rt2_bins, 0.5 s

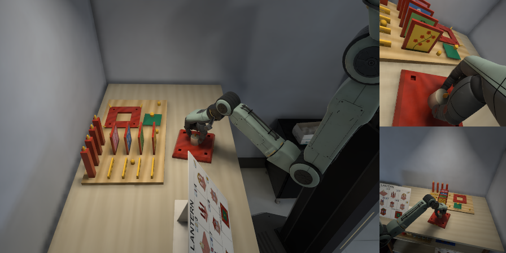R 357 -376 61, -1 0 -100, 55 -84 0, 18, tips 19 31 149, 20 82 150, 8 53 76, -14 51 68. Base. Camera 648 402 846, -24 -71 -66, -96 29 3

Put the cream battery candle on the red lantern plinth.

0 129 128 142 128 128 128 197 127 115 130 127 141 130 128 127 130 128 128 129 128 128 128
